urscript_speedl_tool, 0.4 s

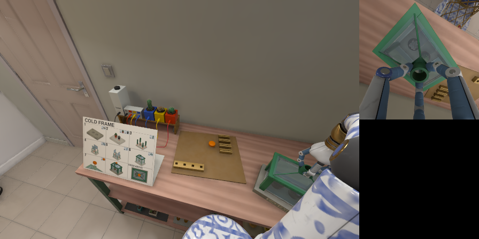R 526 505 283, 1 100 0, -95 1 32, 31, tips 0 -23 147, 21 12 146, -21 12 146. Base. Camera 723, 0 64 77, 100 0 0

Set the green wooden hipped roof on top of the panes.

speedl(in_tool([0.000, 0.000, 0.006, 0.00, 0.00, 0.00]), a=5)
rq_move(194)
set_thumb([0.000, -0.037, 0.015])
set_index([0.044, 0.027, 0.021])
set_middle([-0.041, 0.026, 0.019])
set_base([0.000, 0.000, 0.000])
